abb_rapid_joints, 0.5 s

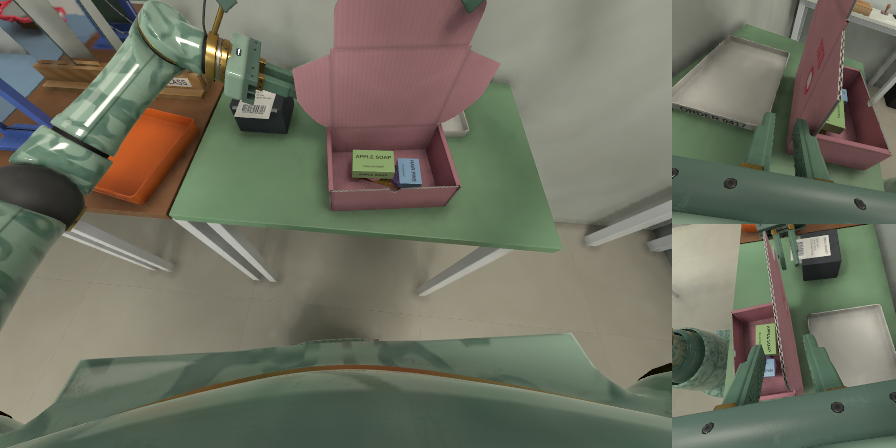R joints 109 44 -71 73 -91 109 -90, 599 -196 297, -2 67 -74, 100 2 -1, 40. L joints 74 28 -51 74 -90 78 -84, 625 48 148, 3 -91 -42, -100 -3 0, 20. Torso joints 202. Base. Camera 191 -3 452, 43 -2 -90, -5 -100 0
T_ROB_R: MoveAbsJ [109.1,44.1,-71.2,72.8,-91.4,108.7,-90.2], vmax, fine, tool0;
T_ROB_R: g_MoveTo 39.9;
T_ROB_L: MoveAbsJ [74.0,28.2,-50.7,74.2,-89.8,77.7,-83.9], vmax, fine, tool0;
T_ROB_L: g_MoveTo 19.8;
Set_torso [201.7];
Set_base [0.0,0.0,0.0];

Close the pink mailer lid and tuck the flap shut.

T_ROB_R: MoveAbsJ [104.9,43.5,-70.2,76.4,-91.3,102.7,-85.4], vmax, fine, tool0;
Set_base [-0.1,0.0,0.0];
